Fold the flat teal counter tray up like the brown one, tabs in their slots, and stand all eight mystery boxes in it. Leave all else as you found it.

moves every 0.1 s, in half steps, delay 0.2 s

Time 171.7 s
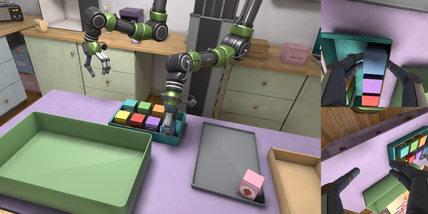C535 R434609471528589463582458461065t500458641i512540642m488540642e496575538 L515629407500600500477500403043t500531645i512470646m488470646e585573480

L501480502t500503500i500496500m500496500
L504458498500498500500t500504500i500495500m500495500
L520432482500490500500t500512500i500488500m500489500
L542420461500478500500t500513500i500488500m500488500
L574436430500460500500
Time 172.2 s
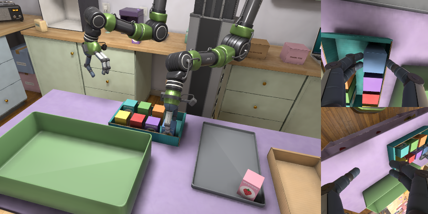C535 R433609471528589463582458461065t500458641i512540642m488540642e496575538 L515625407500600500477500403052t500535645i512466646m488466647e585573479

L600462403500444500500t500505500
L617484384501434497500
L626494377499430498500
L628498376499428498500
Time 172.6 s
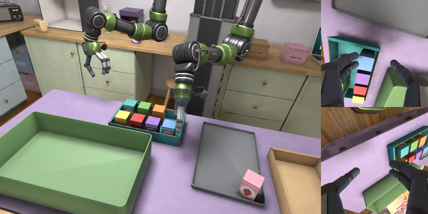C535 R434609471528589463582458461065t500458641i512540642m488540642e496575538 L526616395499600500499500400074t500546645i512455646m488455647e585572475

L628498376499428498500
L628496376499428498500
L628498376499428498500
L626498377499428498500
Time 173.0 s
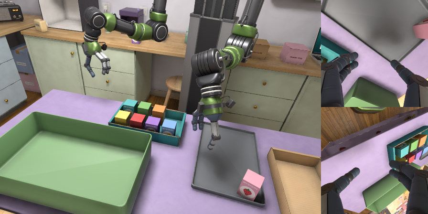C535 R434609471528589463582458461065t500458641i512540642m488540642e496575538 L546616375500600501538501408074t500546645i512455646m488455647e584569463

L622502381499432498500
L603512401499444498500
L578524426497458499500
L548522458497474499500
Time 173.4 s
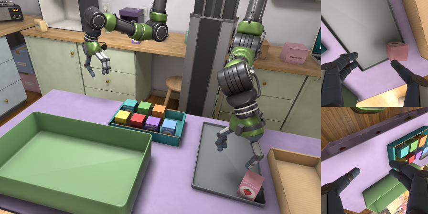C535 R434609471528589463582458461065t500458641i512540642m488540642e496575538 L566616356500600501571501429074t500546645i512455646m488455647e585561447

hold
hold
hold
hold
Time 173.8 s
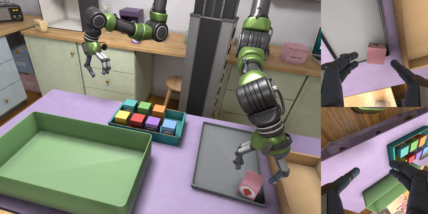C535 R434609471528589463582458461065t500458641i512540642m488540642e496575538 L574620348500600500580500441074t500546645i512455646m488455647e586558441

hold
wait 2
L498498501
hold
hold
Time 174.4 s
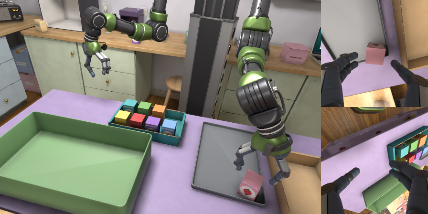C535 R434609471528589463582458461065t500458641i512540642m488540642e496575538 L574620348500600500581500441074t500546645i512455646m488455647e586558441

hold
hold
L505516504t500495500i500505500m500505500
L507534505500502500500
L507546505t500495500i500505500m500505500
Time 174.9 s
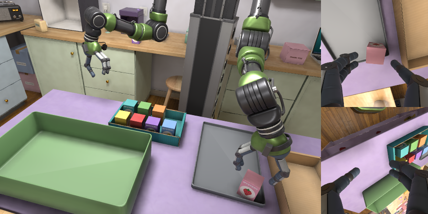C535 R434609471528589463582458461065t500458641i512540642m488540642e496575538 L574620348500600500581500441073t500546645i512456646m488455647e586558441

L504546503t500495500i500505500m500505500
L503532501t500495500i500505500m500505500
L501518502t500495500i500505500m500505500
Lt500495500i500505500m500505500
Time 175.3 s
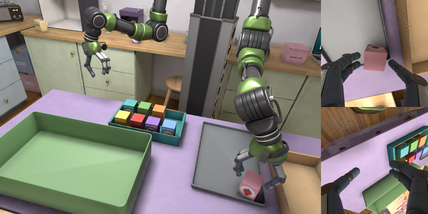C535 R434609471528589463582458461065t500458641i512540642m488540642e496575538 L575627348500600500580500440060t500539645i512462646m488462647e586558441

Lt500495500i500505500m500505500
Lt500495500i500505500m500505500
L501492502t500495500i500505500m500505500
L501466502t500495500i500505500m500505500
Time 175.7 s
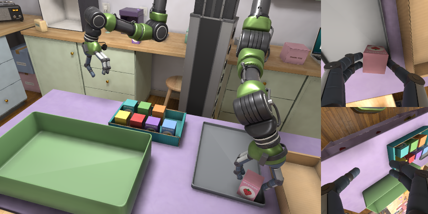C535 R434609471528589463582458461065t500458641i512540642m488540642e496575538 L575628348500600500580500440050t500534645i512467647m488467647e586557441

L501434502t500499500i500501500m500501500
L501400502t500496499i500503499m500503499
L498380508500502500500t500492498i500505499m500505499
L480388534500514500500t500491498i500507499m500507499
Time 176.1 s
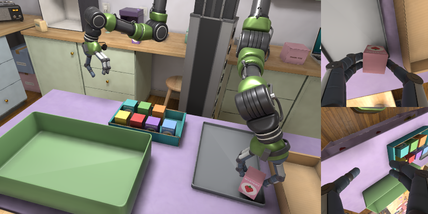C535 R434609471528589463582458461065t500458641i512540642m488540642e496575538 L575620348500600500580500440047t500533646i512468647m488468647e586558442

L460412565502526499500
L440446594502536499500t500491499i500508499m500508499
L429472612502544499500
L424490619501548502500t500491498
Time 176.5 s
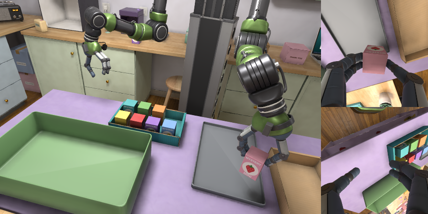C535 R434609471528589463582458461065t500458641i512540642m488540642e496575538 L571606354500600500575500434045t500531645i512469647m488469647e586561446

L423498622501550502500
L423502622501550502500
L421504623500550500500
L421504623500550500500
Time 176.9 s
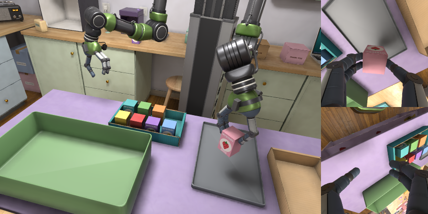C535 R434609471528589463582458461065t500458641i512540642m488540642e496575538 L557604375500600500552500414045t500531645i512469647m488469647e587569464

L421502623501548502500
L421502623503548501500
L421502623503550501500
L423502622501550502500
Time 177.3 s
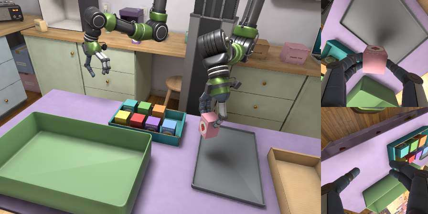C535 R434609471528589463582458461065t500458641i512540642m488540642e496575538 L543605394500600500527500404045t500531645i512469647m488469647e589573477

L423502622501550502500
L423502622501550502500
L424506619501548502500
L434514604501542502500
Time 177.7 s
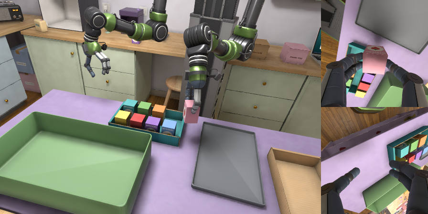C535 R434609471528589463582458461065t500458641i512540642m488540642e496575538 L530605414500600500499500400045t500531645i512469647m488469647e593575486

L447522583501534502500
L468520554
L484512529
L495504512
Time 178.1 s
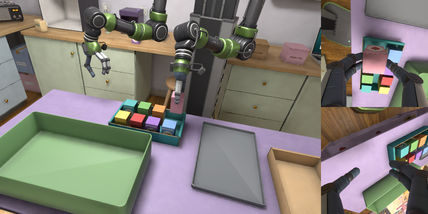C535 R434609471528589463582458461065t500458641i512540642m488540642e496575538 L520608428500600500479500402045t500531645i512469647m488469647e595575489

hold
hold
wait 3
L504498500500502500500
hold
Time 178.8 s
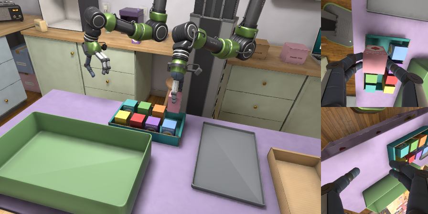C535 R434609471528589463582458461065t500458641i512540642m488540642e496575538 L520609429500600500477500403045t500531645i512469647m488469647e595575490

hold
hold
hold
L501526502
L501552502
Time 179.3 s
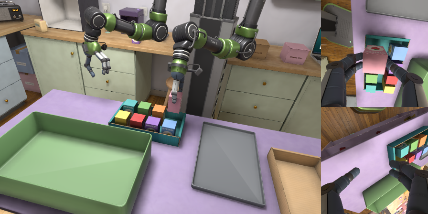C535 R434609471528589463582458461065t500458641i512540642m488540642e496575538 L520609429500600500477500403045t500531645i512469647m488469647e596575490

L502572504
L504576503500498500500
L504574503
L503570501
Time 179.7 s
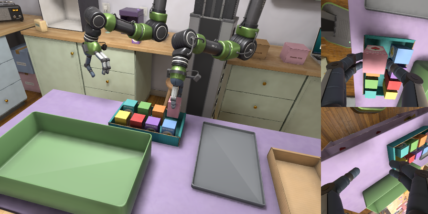C535 R434609471528589463582458461065t500458641i512540642m488540642e496575538 L520618429500600500477500403045t500531645i512469647m488469647e597575491

L501556502500500500500
L501542502
L501524502
L503512501
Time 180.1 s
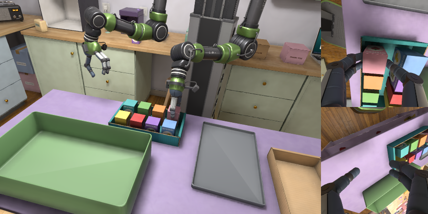C535 R434609471528589463582458461065t500458641i512540642m488540642e496575538 L520628429500600500477501403045t500531645i512469647m488469647e598575491

hold
hold
hold
L503504501t500494499i500505499m500505499
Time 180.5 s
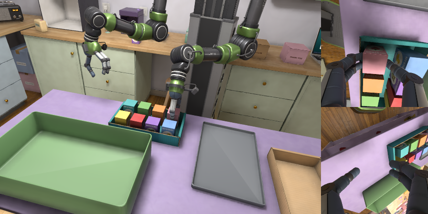C535 R434609471528589463582458461065t500458641i512540642m488540642e496575538 L520629429500600500477500403045t500531645i512469647m488469647e598575491

L503502501t500498500i500502500m500502500
Lt500501500i500499500m500499500
L503498501t500502500i500498500m500498500
L503482501t500503500i500497500m500497500
L504462503t500504500i500496500m500496500
L503432505t500512500i500488500m500488500
L505410513t500512500i500488500
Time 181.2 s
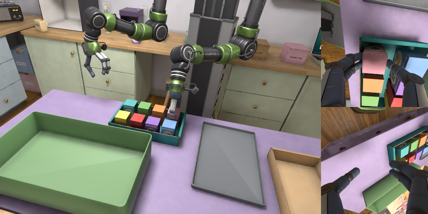C535 R433609471528589463582458461065t500458641i512540642m488540642e496575538 L520627429500600500477500403051t500534645i512466647m488466647e598575491

L512396530i500491500m500491500
L520394549
L527396563
L531398570
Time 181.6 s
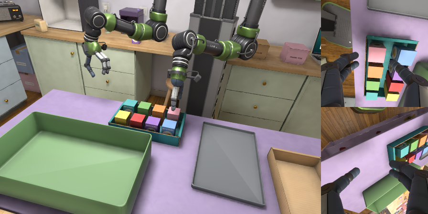C535 R434609471528589463582458461065t500458641i512540642m488540642e496575538 L521612433500600500477500403073t500546645i512455647m488455647e599575492

L531400570
L530404568
L526418561
L521434550
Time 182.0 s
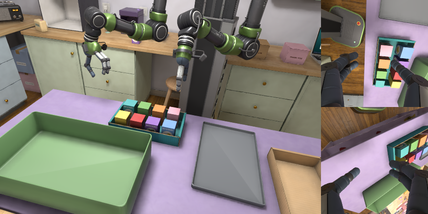C535 R434609471528589463582458461065t500458641i512540642m488540642e496575538 L525596444500600500477500403074t500546645i512455647m488455647e602575493

L513458532
hold
hold
L504496503
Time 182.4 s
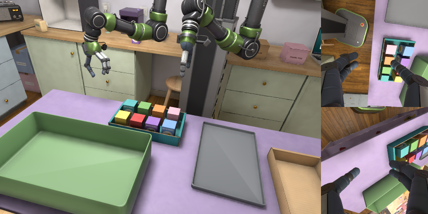C535 R434609471528589463582458461065t500458641i512540642m488540642e496575538 L528588450500600500477500403074t500546645i512455647m488455647e602575493

hold
hold
hold
hold
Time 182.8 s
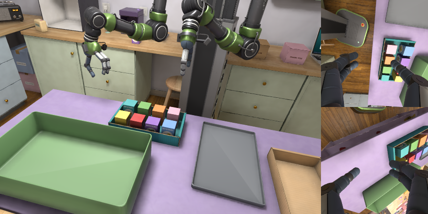C535 R434609471528589463582458461065t500458641i512540642m488540642e496575538 L528587450500600500477500403074t500546645i512455647m488455647e601575493

hold
hold
hold
hold
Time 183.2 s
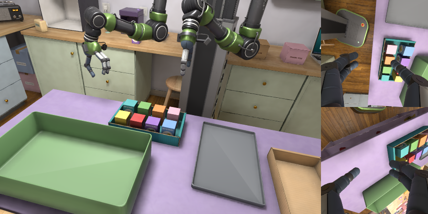C535 R434609471528589463582458461065t500458641i512540642m488540642e496575538 L528587450500600500477500403074t500546645i512455647m488455647e601575493

hold
hold
hold
hold
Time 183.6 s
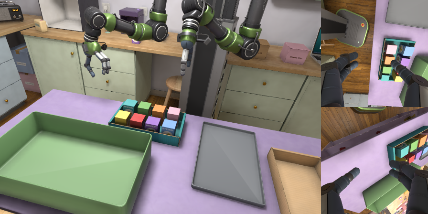C535 R434609471528589463582458461065t500458641i512540642m488540642e496575538 L528587450500600500477500403074t500546645i512455647m488455647e601575493

done
